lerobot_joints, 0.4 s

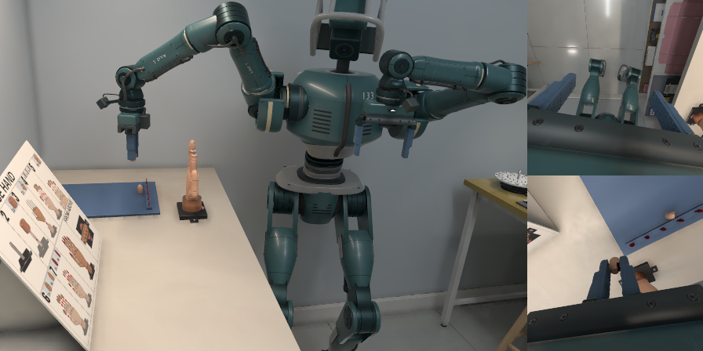R joints 138 16 100 109 48 57 -15, 183 -586 185, 0 -1 -100, -100 6 0, 16. L joints 116 25 -88 109 -63 94 -94, 350 45 280, 0 0 -100, 0 -100 0, 110. Torso joints 352. Base. Camera 1390 -327 586, -94 8 -34, 6 100 7
{"right_j1.pos": 138.0, "right_j2.pos": 15.8, "right_j3.pos": 100.0, "right_j4.pos": 109.4, "right_j5.pos": 48.0, "right_j6.pos": 57.4, "right_j7.pos": -15.0, "right_grip.pos": 14, "left_j1.pos": 116.3, "left_j2.pos": 24.8, "left_j3.pos": -87.8, "left_j4.pos": 109.0, "left_j5.pos": -63.1, "left_j6.pos": 94.4, "left_j7.pos": -94.3, "left_grip.pos": 100, "t1.pos": 352.2, "forward.pos": 0.0, "left.pos": 0.0, "turn_left.pos": 0.0}

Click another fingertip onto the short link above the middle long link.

{"right_j1.pos": 130.8, "right_j2.pos": 0.4, "right_j3.pos": 89.9, "right_j4.pos": 123.0, "right_j5.pos": 53.8, "right_j6.pos": 69.2, "right_j7.pos": 26.6, "right_grip.pos": 0, "left_j1.pos": 116.4, "left_j2.pos": 24.8, "left_j3.pos": -87.8, "left_j4.pos": 108.9, "left_j5.pos": -63.0, "left_j6.pos": 94.4, "left_j7.pos": -94.3, "left_grip.pos": 100, "t1.pos": 351.5, "forward.pos": 0.0, "left.pos": -0.1, "turn_left.pos": 0.0}
